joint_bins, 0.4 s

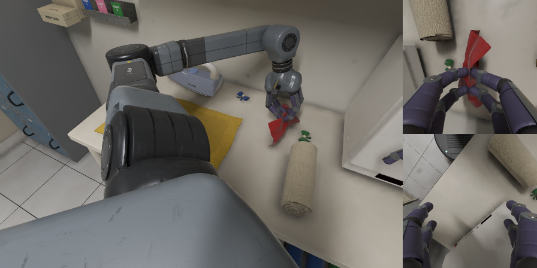R joints 92 13 -83 91 92 -97 -12, 608 105 197, 0 0 -100, 0 100 0, 151, tips 22 -87 176, 22 87 176, -22 87 176, -22 -87 176. L joints -28 75 28 94 -88 79 125, 543 503 80, 22 -23 -95, -60 74 -32, 0, tips 21 7 176, 22 -11 175, -22 -11 176, -22 7 176. Torso joints 664. Head 71 49. Camera 76 74 603, 21 62 -75, 95 -32 0

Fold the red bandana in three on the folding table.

128 128 128 128 128 128 128 255 128 128 128 128 128 128 128 128 128 128 128 128 125 113 137 131 126 127 139 0 128 128 128 128 128 128 128 128 128 128 128 128 128 128 128
